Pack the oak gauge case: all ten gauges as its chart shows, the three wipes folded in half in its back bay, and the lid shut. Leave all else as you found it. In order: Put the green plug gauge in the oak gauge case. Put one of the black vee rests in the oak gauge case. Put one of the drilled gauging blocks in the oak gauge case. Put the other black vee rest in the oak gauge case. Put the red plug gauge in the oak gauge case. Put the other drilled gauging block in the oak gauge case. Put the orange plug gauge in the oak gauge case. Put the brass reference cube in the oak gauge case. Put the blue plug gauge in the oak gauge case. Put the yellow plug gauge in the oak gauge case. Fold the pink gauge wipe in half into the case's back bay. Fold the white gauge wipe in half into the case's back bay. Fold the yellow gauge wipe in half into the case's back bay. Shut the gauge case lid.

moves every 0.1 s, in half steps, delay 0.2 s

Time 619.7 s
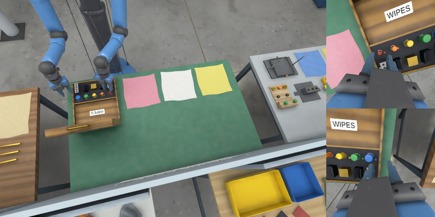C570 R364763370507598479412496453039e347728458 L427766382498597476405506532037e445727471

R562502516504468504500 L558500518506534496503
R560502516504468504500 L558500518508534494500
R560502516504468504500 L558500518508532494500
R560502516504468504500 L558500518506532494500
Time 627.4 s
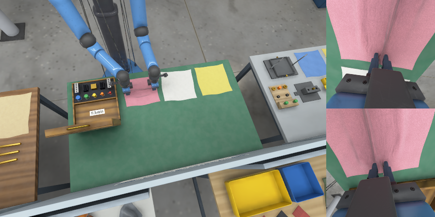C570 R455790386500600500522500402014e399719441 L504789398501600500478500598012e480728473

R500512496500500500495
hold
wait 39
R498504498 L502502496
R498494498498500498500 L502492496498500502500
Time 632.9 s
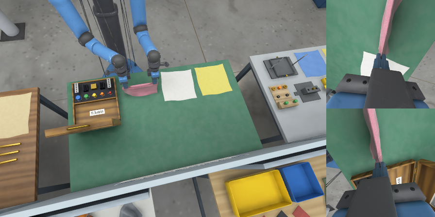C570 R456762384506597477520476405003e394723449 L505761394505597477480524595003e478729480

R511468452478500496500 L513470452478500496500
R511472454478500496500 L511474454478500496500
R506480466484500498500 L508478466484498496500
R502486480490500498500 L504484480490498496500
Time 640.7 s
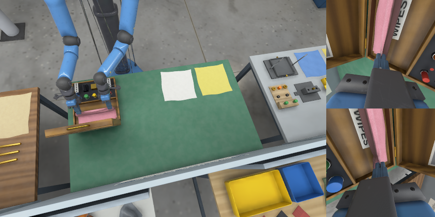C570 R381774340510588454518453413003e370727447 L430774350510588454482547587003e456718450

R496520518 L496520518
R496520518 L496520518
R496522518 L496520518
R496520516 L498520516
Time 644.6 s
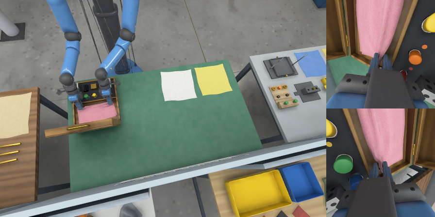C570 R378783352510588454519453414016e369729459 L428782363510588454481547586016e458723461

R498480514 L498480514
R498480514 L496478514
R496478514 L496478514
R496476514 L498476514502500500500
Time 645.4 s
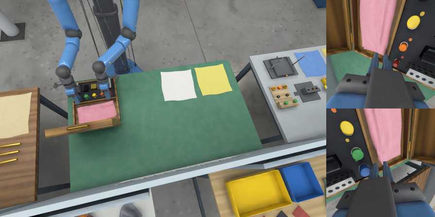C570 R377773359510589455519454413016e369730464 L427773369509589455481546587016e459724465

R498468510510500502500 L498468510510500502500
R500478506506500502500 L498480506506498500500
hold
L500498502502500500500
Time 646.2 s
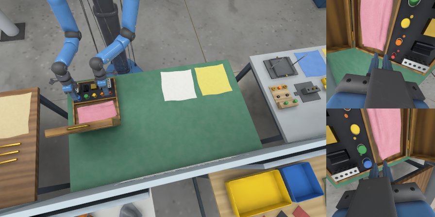C570 R377764362508593463520462410016e369729461 L426763372508593464480537591016e458723462

R550500519506500502500 L550502517508500502500
R570502525510500502508 L570502525510500502509
R582502527512500502500 L580504529510500502500
R584500527512500502508 L584504529510500502504
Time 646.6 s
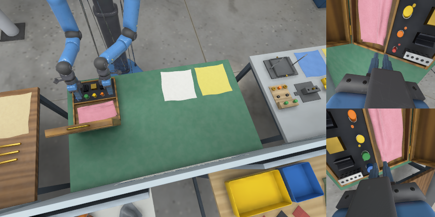C570 R385764365507594467520466408016e370729461 L434764375507594468480533592020e461724464

R584502529512500502500 L586504529512502502500
R584502529512500502504 L584502527512502502503
R584502529512500500500 L584502529512500502500
R584502529512500500504 L584502529512500500504
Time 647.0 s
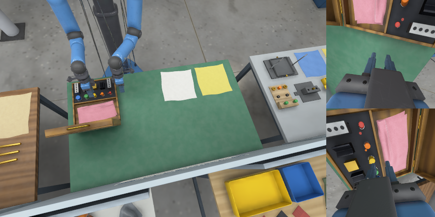C570 R403765371505597475520475405032e373729458 L452764381505597475480525595032e468727470

R584502529512500502500 L584504529512500500500
R584502529512500502503 L584504527510500502504
R584500529512500500500 L584504529512500502500
R584500529512500500504 L584502529512500502504
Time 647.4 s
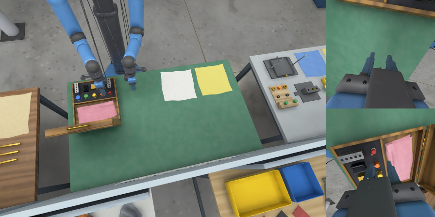C570 R422765377503599484520484403039e379728454 L471765388503599484480516597040e473728474

R584502529512500502500 L584502529512500502500
R584502529512500502504 L584502529512500500503
R582500527512500502500 L580502527510500500500
R574500525510500500500 L574502527510500502500
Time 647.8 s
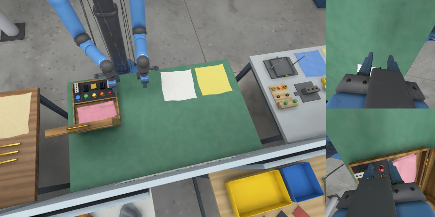C570 R440766384501600493520492402047e387725448 L489766394501600493480507598047e477728475

R556500521508500500500 L556502521508500500500
R534500512506500500500 L536500510506500500500
R516500506 L514498504
L502498502
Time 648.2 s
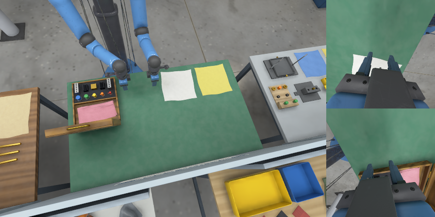C570 R455766389500600500520500402047e397721444 L504767399499600499480501598047e480728473

R498498500
hold
hold
B500505500
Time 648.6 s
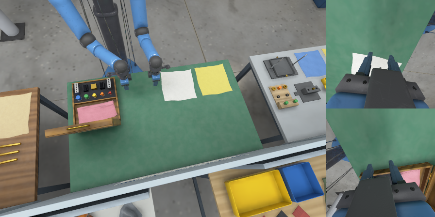C570 R456766389500600500520500402047e398720443 L505766399499600500480500598047e481728473

B500513500
B500522501
B500530501
B500538501
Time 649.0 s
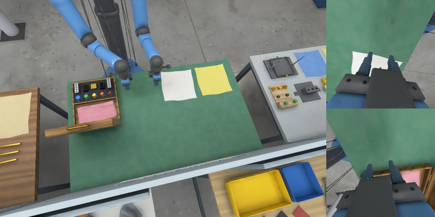C570 R458766390501600501520500402047e400720443 L507766400500600500480500598047e483728473

B500544501
B500548501
R502500500 B500551501
B500553501
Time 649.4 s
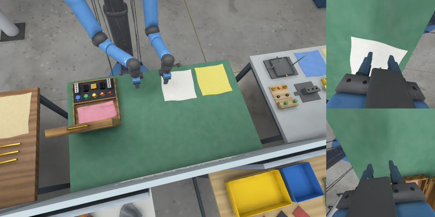C570 R477766394500600500521500402047e416720447 L526766404499600500480500598047e499728477

B500554501
B500552501
B499550501
B499546501
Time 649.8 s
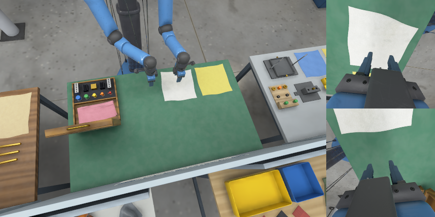C570 R500766398500600500521500402047e439720451 L549766409499600500480500598047e522728481

B500540501
B500533500
B500526500
B500519500
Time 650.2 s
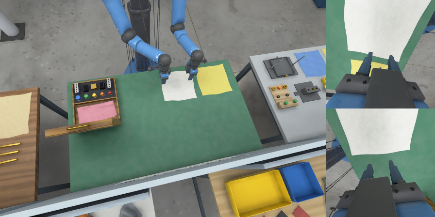C570 R520766403500600500521500402047e460720455 L569766414499600500479500598047e542728486

B500510501
hold
hold
hold
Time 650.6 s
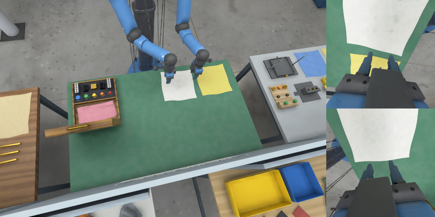C570 R527766404500600500521500402047e468720457 L576767415499600500479500598047e551728488

hold
hold
hold
hold
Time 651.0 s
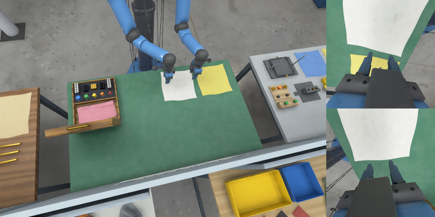C570 R526766404501600500521500402047e468720457 L574766415500600500479500598047e550728488

hold
hold
hold
R498512498500502500500 L500512496500502500500
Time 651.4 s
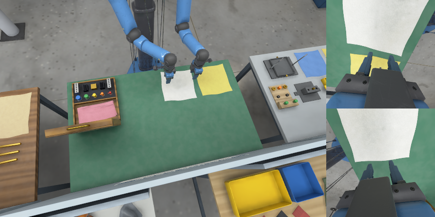C570 R527766404500600500521500402047e468720457 L575766415499600500479500598047e551728488

R500528498500504500500 L500526490500504500500
R498550496500508500500 L500546484500506500500
R496566494500510500500 L498564480500508498500
R496570494500508500500 L498568482500508498500
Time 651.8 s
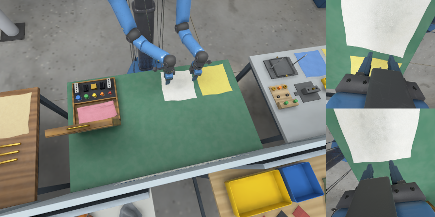C570 R526770404500600500519500402047e468720457 L575770413499600500481500598047e550727488

R496562496 L498560488
R498550500 L500548494
R500538502 L500536498
R500526500 L500526500
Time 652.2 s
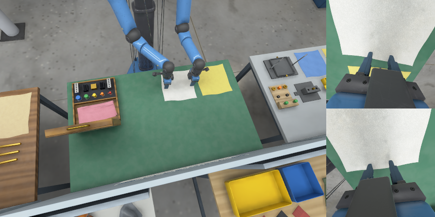C570 R525785403500600501514501401047e468721457 L575785410500600501485499599047e551727486

R500518500 L500518500
R500510500 L500512500
R500510500 L500510500
hold
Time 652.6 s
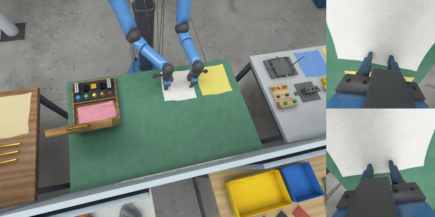C570 R526790403500600500514500401047e468720457 L575789410500600500485500599047e551727486

hold
R500512500500500500490 L500510500500500502490
R500512500500500500490 L500510500500500502490
R500512500500500500490 L500510500502500500490
hold
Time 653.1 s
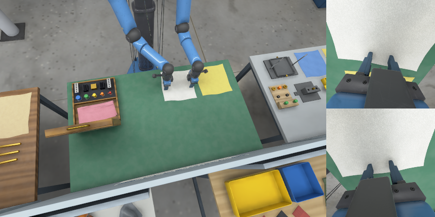C570 R526790403500600500514500401047e468720457 L575789410501600500485500599047e551727485

R500512500500500500490 L500510500500500502500
R500512500500500500490 L500510502500500502490
R500512498500500500490 L500510502502500500490
R500512498500500500490 L500512500502500500490
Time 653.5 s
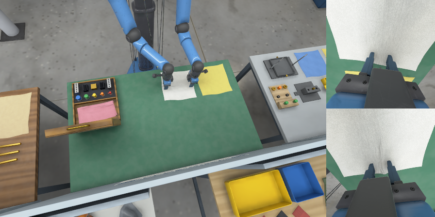C570 R526790403500600500514500401038e468720457 L575789410500600500485500599037e551727485

R500512498500500500490
R500512498500500500490 L500510502500500502490
R500512498500500498490 L500510502500500502490
R498512498500500498490 L500512500502500500490
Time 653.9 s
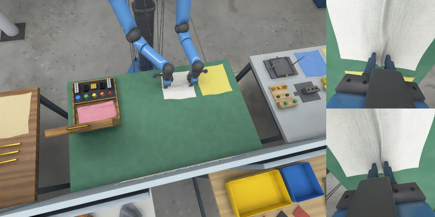C570 R526790403500600500514500401020e469720457 L575789410501600500486500599028e551727485

R498512500500500500494 L502510498502500500491
R498512498500500500494 L502510498500500502494
L500510500500500502495
hold
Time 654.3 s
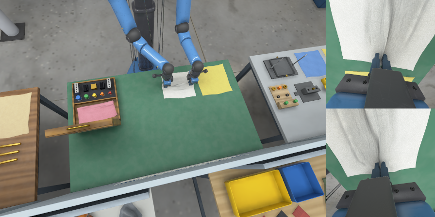C570 R526790403500600499514499401004e468720457 L575789410501600500486500599010e551727485

hold
hold
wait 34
R498504502 L500504500
R498494502 L500494500500500500500
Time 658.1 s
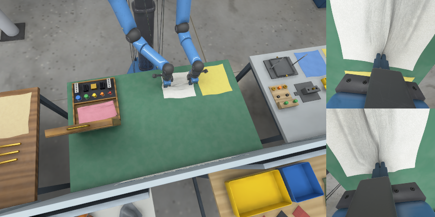C570 R526790402501600499514499401003e468720457 L575789410500600500486500599003e551727486

R498476502498500500500 L500474500498500500500
R500456502496500500500 L500456500496500500500
R500448504494500500500 L500448502494500500500
R498446502494500500500 L500446504494500500500
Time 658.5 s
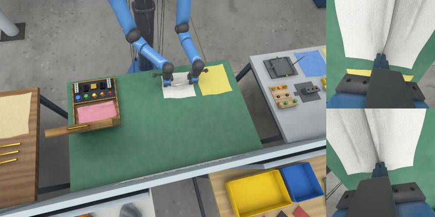C570 R526786402501600499514498401002e467721458 L575786410500600499486501599003e550727486

R500446498494500500500 L500446502494500500500
R502448496494498500500 L500448500494498500500
R502450494488496500500 L500450498488496498500
R500448490482494498500 L502448498482494496500
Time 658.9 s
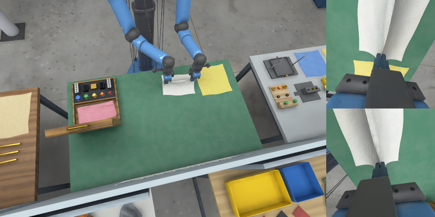C570 R526774403501600494515494401002e466722459 L575774410501600494485507599003e550728488

R500448490480492496500 L502448498480492496500
R502450486478492495500 L502450494478492497500
R505458474480496498500 L504458482480496498500
R507466464484498498500 L507468470484498496500
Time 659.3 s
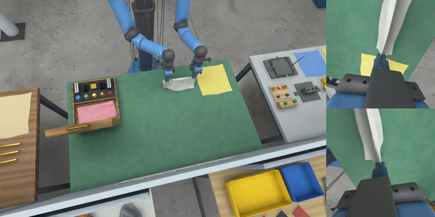C570 R526762400504598481519480404002e465723462 L575762409504598480481520596003e549728492

R511474454486498498500 L509474456486498496500
R511478448484500498500 L511476448486500498500
R511478448484500496500 L511478448486500498500
R509478450486500496500 L511478450484500496500
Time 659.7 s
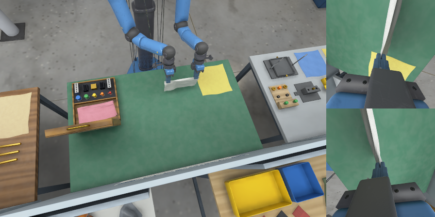C570 R528755392507595469520468408002e466722461 L577755402507595468480532592003e549728492

R509476452486500498500 L511476452484500496500
R509478456486500498500 L509478456486500498500
R507486466490500498500 L507486466490500498500
R505490478494500498500 L505490478
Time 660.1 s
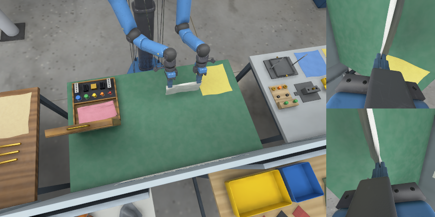C570 R530750381509591459519458412002e468720457 L579750391509590458481543588003e551727486

R502496490 L502496490498500500500
R500498498498500500500 L500498498498500500500
hold
hold
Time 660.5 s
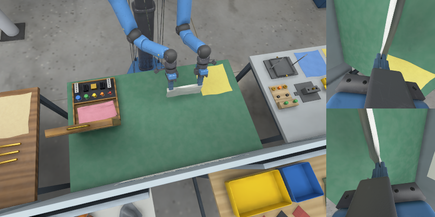C570 R531749377510589455519454413002e470719455 L580748387509589455481546587003e552726483

hold
hold
hold
hold
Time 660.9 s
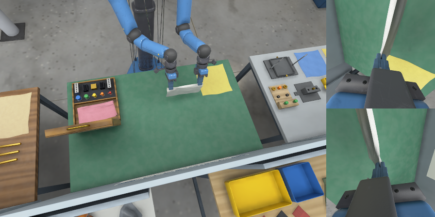C570 R531748377510589455519454413002e470719456 L580748387509589455481546587003e552726484

hold
hold
hold
hold
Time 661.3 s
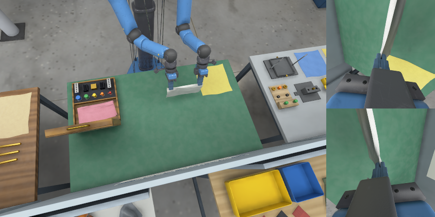C570 R531749377510589455519454413002e470719456 L580748387509589455481546587003e552726484

hold
R500500500
hold
hold
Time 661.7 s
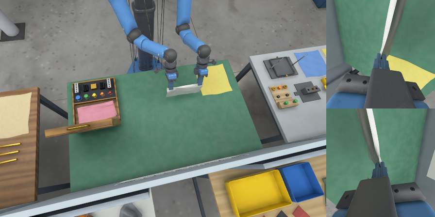C570 R531749377510589455519454413002e470719456 L580748387509589455481546587003e552726484

hold
hold
hold
B500498500
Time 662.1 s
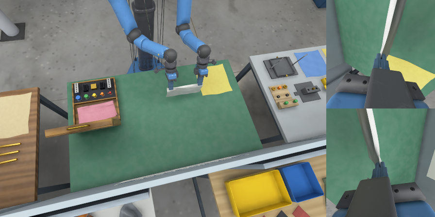C570 R531749377510589455519454413002e470719456 L580748387509589455481546587003e552726484

B500490500
B500479499
B500468499
B500459499
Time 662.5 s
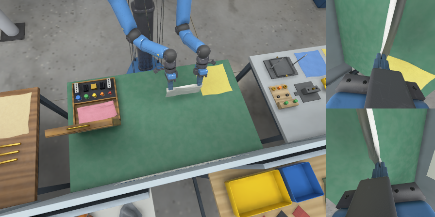C570 R530749376509589455519454413002e468719455 L578749386509589455481546587003e550726483

B500451499
B500446498
B500443498
B500441498
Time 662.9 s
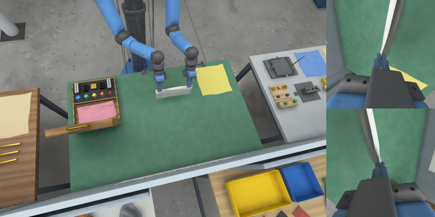C570 R509749372509589455519454413002e451719452 L558748382509589455482546587003e533726480

B499441498
B499444498
B500449499
B500455499
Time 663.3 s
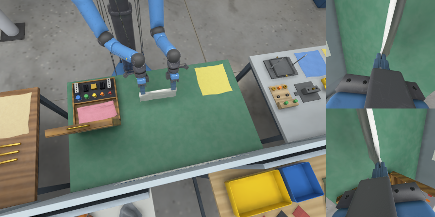C570 R483749367509589455518454413002e425719447 L532748376509589455482546587003e507726474

B500462499
B500471499
B500482499
B500493499
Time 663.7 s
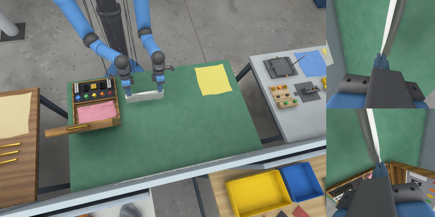C570 R463749363510589455518454413002e405719443 L512748372509589455483546587003e487726470

hold
hold
hold
hold
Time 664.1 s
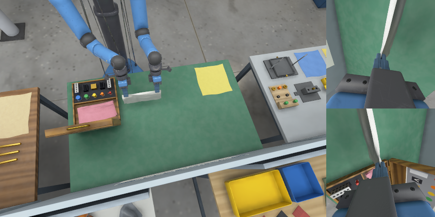C570 R460749362509589455518454413002e400719442 L509748371509589455483546587003e482726469

hold
B500500500
hold
hold
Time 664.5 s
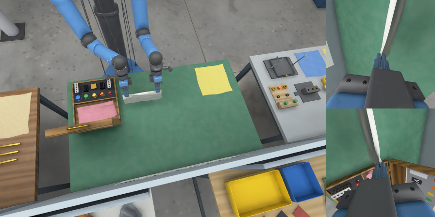C570 R461749362509589455518454413002e400719442 L510748372509589455483546587003e483726469

R494500496 L494500498
R478498490 L478500492
R456498482 L454498482
R438498473 L436496475
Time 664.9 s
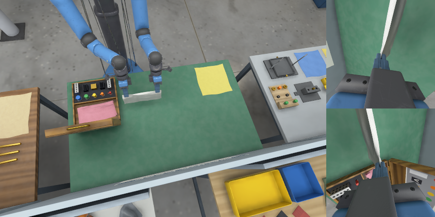C570 R460749362509589455518454413002e400719442 L509748371509589455482546587003e482726469

R430498469500498500500 L430496471500498500500
R428498467498498500500 L428498471
R430498469 L428500471
R430496469 L430498471498500500500
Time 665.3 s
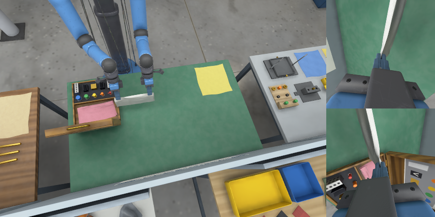C570 R446748356510589455518454413002e394721442 L495748365509589455482546587003e480726466

R430498469 L430498471
R428500469 L428498471
R428500469 L426498469
R426498469 L426500469
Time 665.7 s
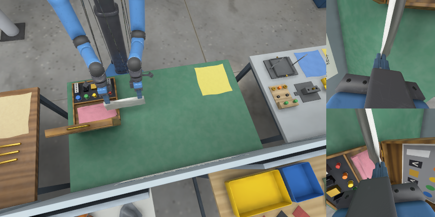C570 R433748350510588454519453414002e388723441 L481748360510588454482547586003e475724461

R428498469 L428498471
R430500469 L430498471
R428500471 L428498471
R428498471 L428498471
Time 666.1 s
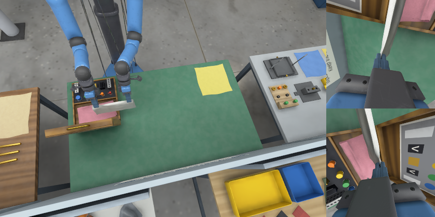C570 R415748342510588454518453413002e383723439 L463748352510588454482547586003e470722455

R428498469 L428498469
R430498469 L430500469
R434502471 L434502471
R442506473 L442504473
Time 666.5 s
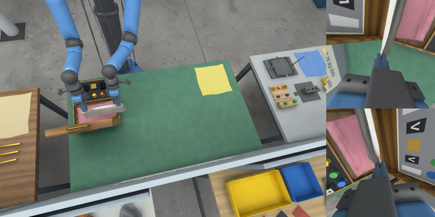C570 R399748335510588454518453414002e378722436 L447748345510588454482547586003e463717448

R456510476 L458510478
R472514480 L472516482
R482520482 L482518484
R486520484 L488518484
